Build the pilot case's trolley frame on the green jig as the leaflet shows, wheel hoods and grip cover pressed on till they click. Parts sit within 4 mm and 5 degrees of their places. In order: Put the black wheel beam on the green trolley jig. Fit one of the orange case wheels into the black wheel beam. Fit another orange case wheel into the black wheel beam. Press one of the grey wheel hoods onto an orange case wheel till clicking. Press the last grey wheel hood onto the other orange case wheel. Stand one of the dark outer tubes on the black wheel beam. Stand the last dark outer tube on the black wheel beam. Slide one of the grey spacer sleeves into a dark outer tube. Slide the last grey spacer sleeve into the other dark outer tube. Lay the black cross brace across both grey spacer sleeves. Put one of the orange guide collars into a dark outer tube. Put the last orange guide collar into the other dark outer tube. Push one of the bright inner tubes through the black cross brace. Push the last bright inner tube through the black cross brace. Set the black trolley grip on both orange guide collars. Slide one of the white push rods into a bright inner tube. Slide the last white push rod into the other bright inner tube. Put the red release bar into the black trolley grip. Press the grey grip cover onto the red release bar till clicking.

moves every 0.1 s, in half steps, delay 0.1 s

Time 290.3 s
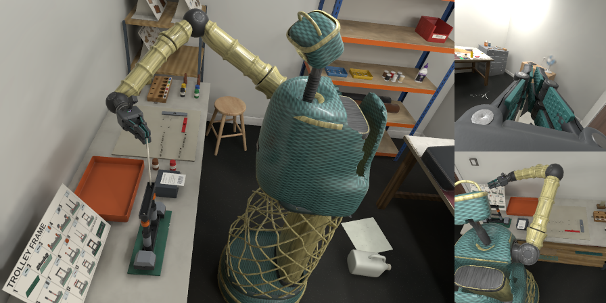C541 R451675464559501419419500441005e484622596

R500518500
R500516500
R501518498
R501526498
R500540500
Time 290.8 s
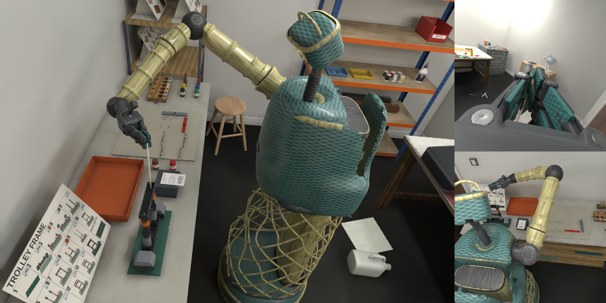C541 R451680464559501419419500441005e483624596

R500552500
R500556500
R500558500
R501558498
R501560498
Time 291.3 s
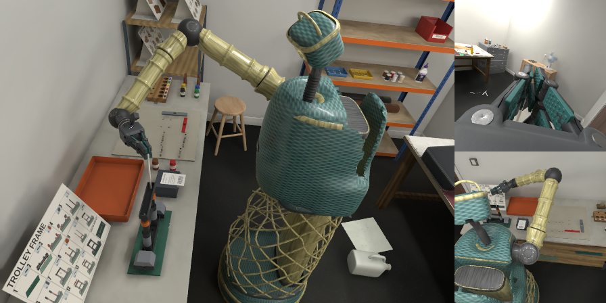C541 R451694465559501419419500441005e478633594

R500560500
R500560500
R501558498
R501560498
R500558500
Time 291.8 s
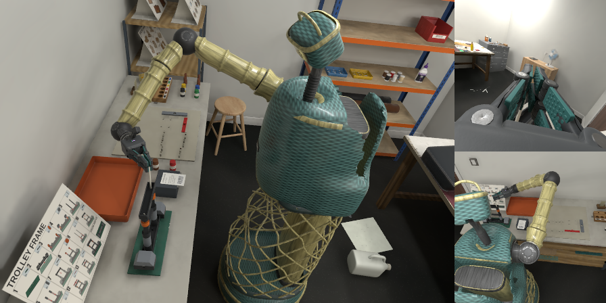C541 R451711465559501419419500441005e474643592

R500558500500502500500
R500554500
R500548500
R500532500
R501520498
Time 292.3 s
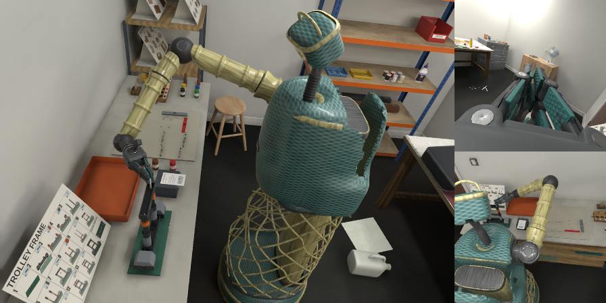C541 R450725465559501419419500441005e471652591

R501508498
hold
hold
R502500501500500500515
hold
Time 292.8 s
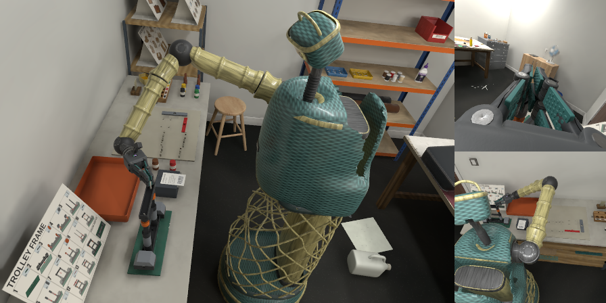C541 R450727465559501419419500441005e471653590

hold
hold
R494500506500500500511
R484500521
R478500531500500500510
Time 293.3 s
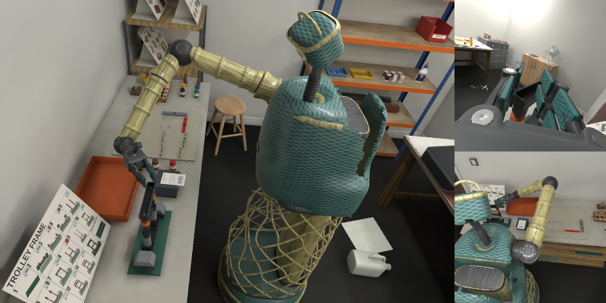C541 R449727467559501419419500441032e471653592

R477498533
R483498522
R494500510
hold
hold
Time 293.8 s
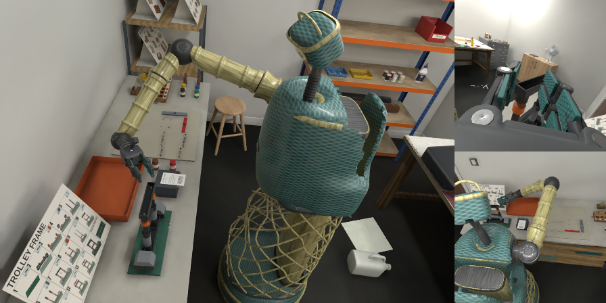C541 R445727472558501419419500442041e471653594

hold
R503504518503498502500
R507510540508496505504
R510516566512496510500
R513520587515494514506
R514522600518494516500
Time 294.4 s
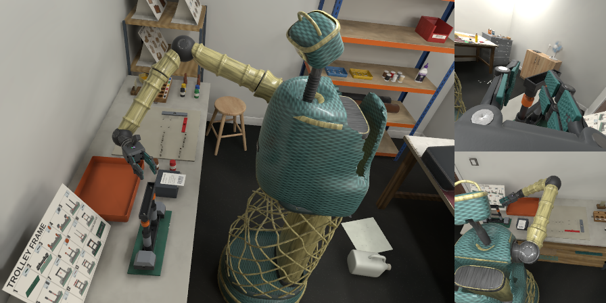C541 R447730482560509421420500440048e475647600

R515524602520494517503
R514526604521492519500
R514526604521492519504
R516526605520492517500
R516526605520492517503
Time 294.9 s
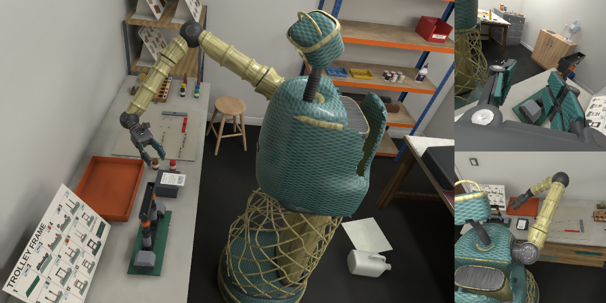C541 R451737511560533427423499436057e483634611

R516526605521492519500
R515524602521492519504
R515524602521492516500
R514526604521492516503
R513526606521492519500
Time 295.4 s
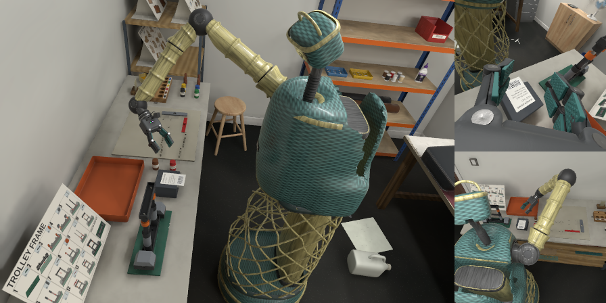C541 R455744539558554439428499431067e492623618

R514524604521492519500
R514524604521492519503
R512526603520492517500
R513526606519492519500
R513524606518492521500e535474523
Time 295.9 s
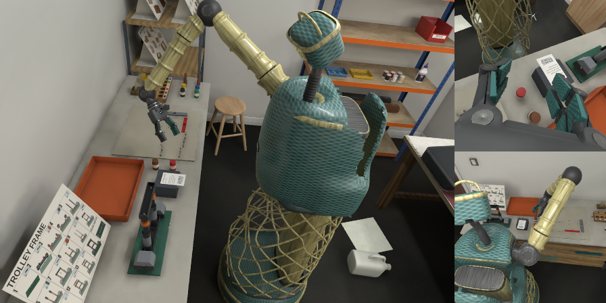C541 R458751568550573453432500427070e501614623

R513522606518492521500e534476524
R513524606518494521500e532476521
R511524602518494521500e531478518
R512524603518492521500e531480518
R511522605518492521500e530482517
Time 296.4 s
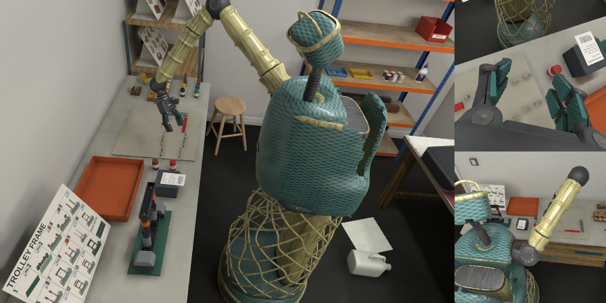C541 R461757597537587467436498423070e510609630

R512524607518494521500e529484518
R511524605518494521500e527486517
R511524605518492521500e525488516
R511524605518492521500e524492518
R511524605518494521500e521496519
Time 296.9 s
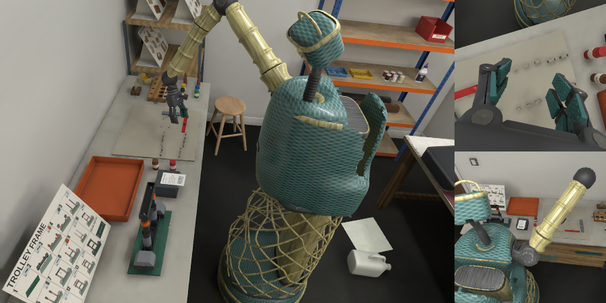C541 R465763626521596483442498419070e518607637

R512528603518494521500e517500518
R511532602518494521500
R509538594516494520500
R507540581514496519500
R504538553510498511500
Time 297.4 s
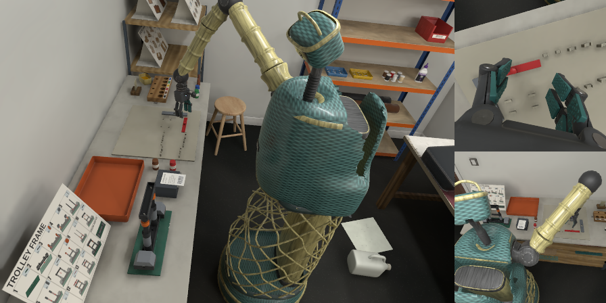C541 R468772652504600497446499416070e522610643

R503532525506498506500
R500518507
hold
hold
hold
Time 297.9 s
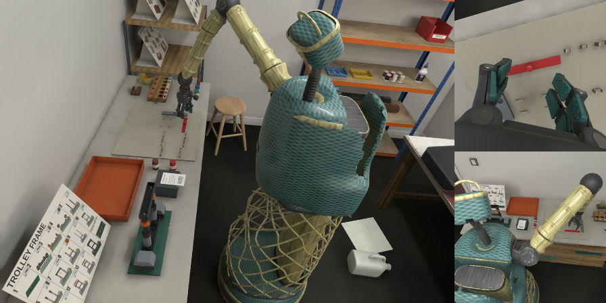C541 R468778658500600500447500415070e520613644

R500518500502500501464
R501540503
R501556503
R500560500502500501500
R500550500
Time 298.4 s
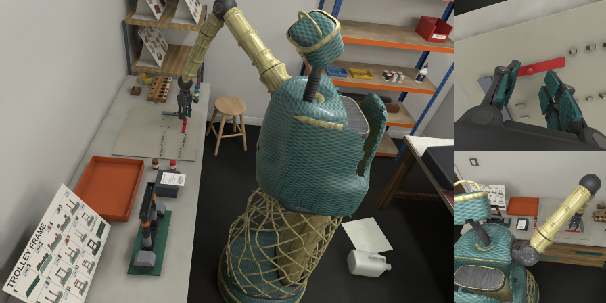C541 R468787658499600501447500415034e513620644

R501534498
R501520498
R503512499
hold
hold
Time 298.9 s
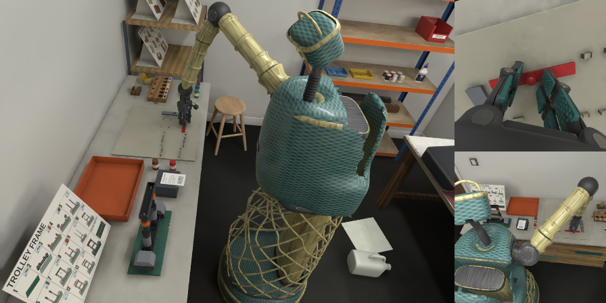C541 R468795658499600501447501415034e510625645

R499498497500500500466
hold
hold
hold
hold
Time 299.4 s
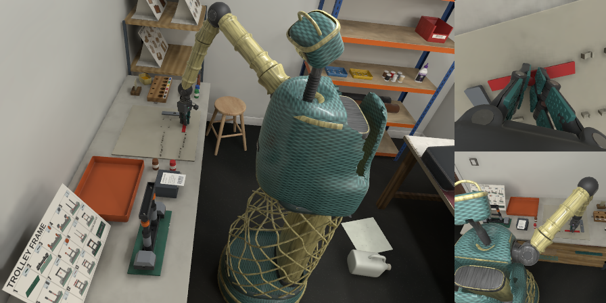C541 R468794658499600501447501415010e510625645

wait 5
R501498498
hold
hold
R501478498
R499452497
R499424490500498500500e538444493
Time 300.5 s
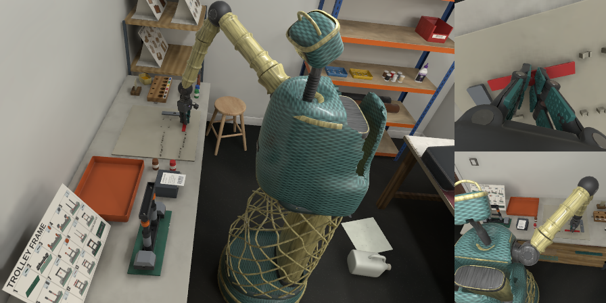C541 R468790658499600501447500415010e513621644

R500408481500494500500e546432487
R497406460500484500500e541428474
R495414437501472498500e530432465
R491426421501466498500e522440459
R491438411498462499500e516450460
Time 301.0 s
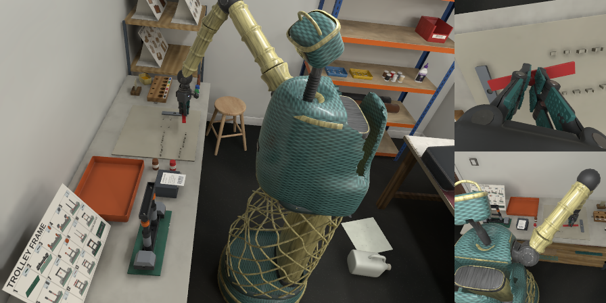C541 R467768648498600502461501408010e521606639

R493450410498462499500e512460463
R493458410498462499500e510466466
R493464410498462499500e506472468
R492468409498460499500e503476469
R492470409500460500500e501480472
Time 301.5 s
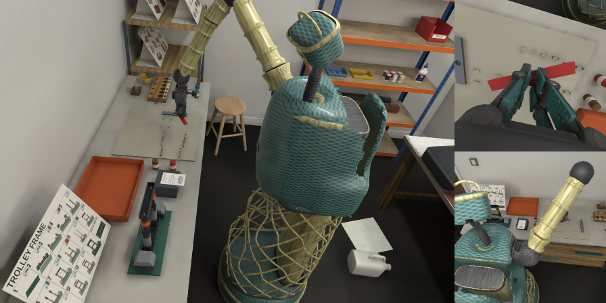C541 R465756624499600501496501400010e524594627

R492470409499462502500e502482475
R493472410497462501500
R492472412498462499500
R492472412498462499500
R492470409497462501500
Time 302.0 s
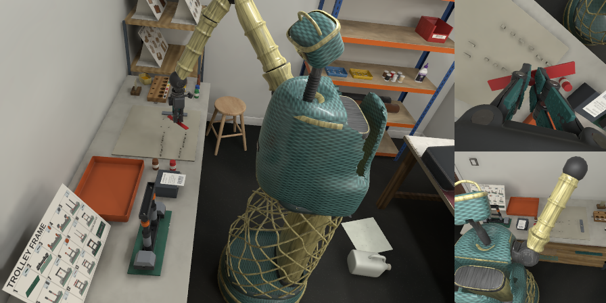C541 R463748597499600501535501406010e523588617

R492470409499462502500
R492472412500462500500
R492474412498462499500e495498490
R492472412497462501500e494502494
R492472412497462501500e493500488
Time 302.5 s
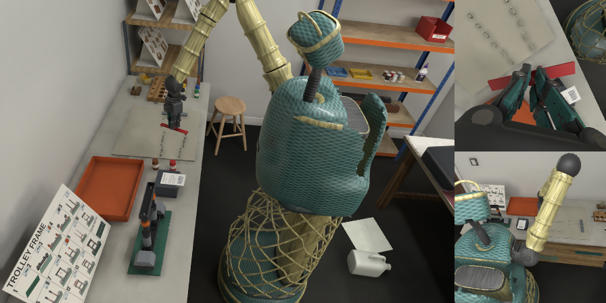C541 R461741575499600500563501422010e522586611

R493472410498462499500e489502484
R492472409500462500500e486504484
R491472411499462502500e485504483
R492472412497462501500
R495474411498462499500
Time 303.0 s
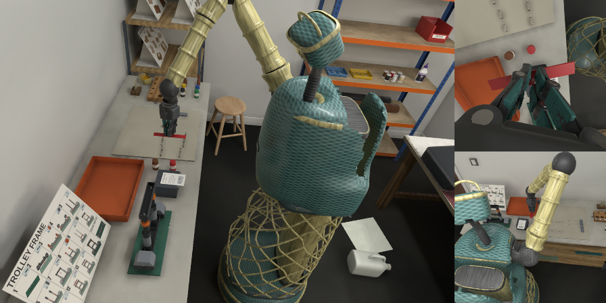C541 R459733548499600499588501453010e518586604

R493474410498462499500
R493474407498462499500
R493472410498462499500
R493472410499462502500e475514477
R493474410499462502500e474514474
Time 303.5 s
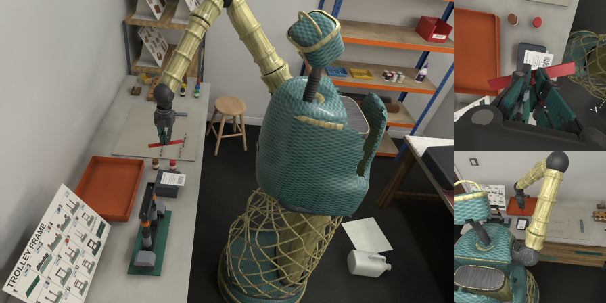C541 R457726523499600499599501488010e512588596

R493474410498462499500e473516468
R492472409498462499500e473516468
R493474410497462501500e472516466
R493474410499462502500e472516463
R493474410500462500500
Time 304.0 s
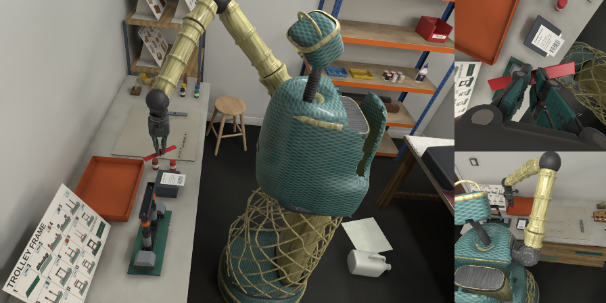C541 R456718498500600499597500524010e504592586

R493474410500462500500
R495474409498462499500
R495474409497462501500
R493476410499462502500e474524452
R493480410500462500500e471528448
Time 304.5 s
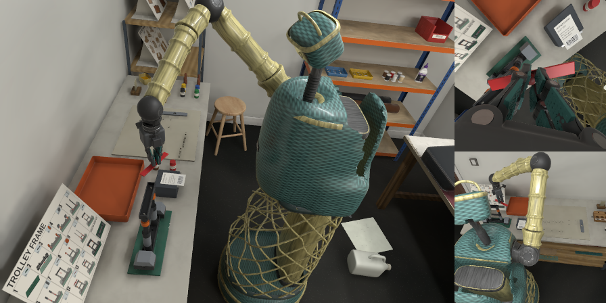C541 R454711474500600499582500557010e497598572

R495486409498462499500e472530444
R495498409497462501500e471534441
R494512413499464502500e469540437
R494538425499470502500
R495560442499476502500
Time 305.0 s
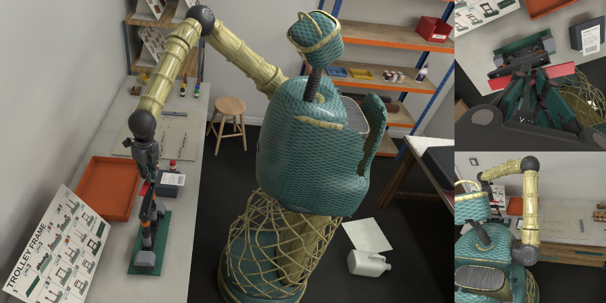C541 R453712452501600499560500580010e490605559

R499560468500486500500
R499544490
R501522503
R501506503
hold
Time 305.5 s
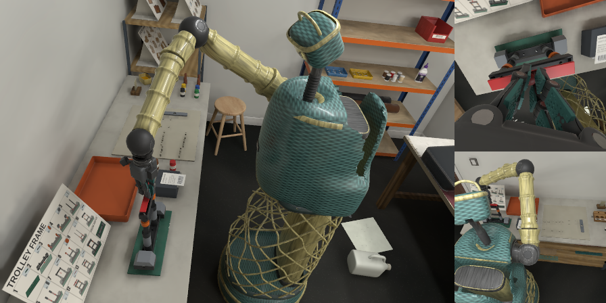C541 R452723446501600499553500585010e486613550

hold
R503506499499498502500
R502512501498496503500
R502514501
R502514501
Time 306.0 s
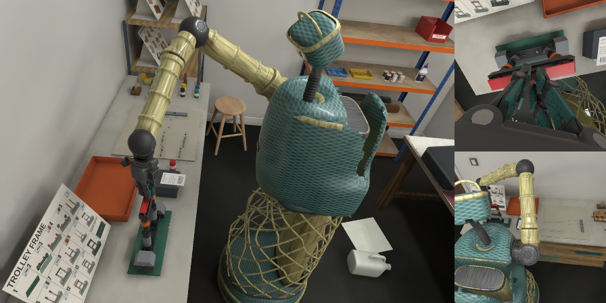C541 R453725446500600498552501586010e485613550

R500514500
R500514500
R500514500
R500512500
hold
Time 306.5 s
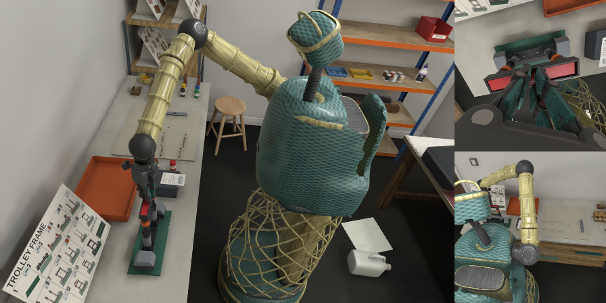C541 R452729446500600498552501586010e485615549

hold
hold
R502500501500500500516
hold
hold
hold
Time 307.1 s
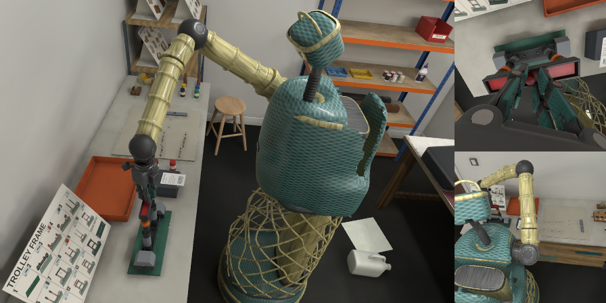C541 R453729446500600498552501586026e485615549

R501488498500500500511e500502504
R500472500
R499460502500500500509
R500460500
R501472498
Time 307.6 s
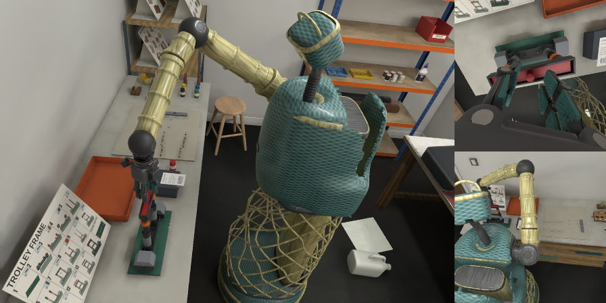C541 R452723446500600498552502585046e486612551

R501488498
R500498500
hold
hold
hold
R501480503
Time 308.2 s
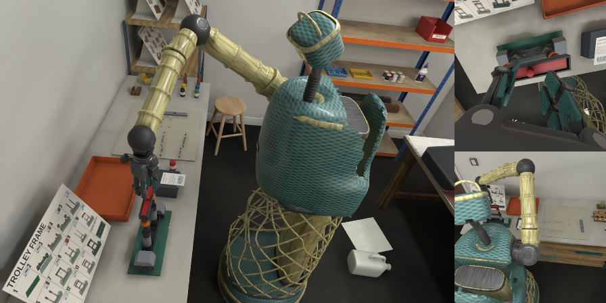C541 R453720446500600498552501586046e487612552

R500462512500504500503
R501456543500514500500
R501464577500524500500e520464565
R499480597500530500500e521466578
R500500607501532498504e524470577
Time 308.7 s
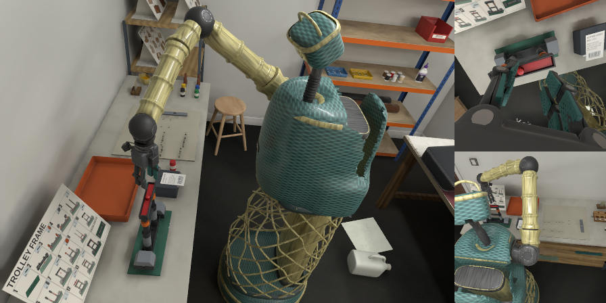C541 R453713455499600498560502580049e490605560

R500516607501534498500e525476573
R500520604501534498500e524480570
R501524605503534499500e522484566
R501526605503534499505
R501528603501532498500
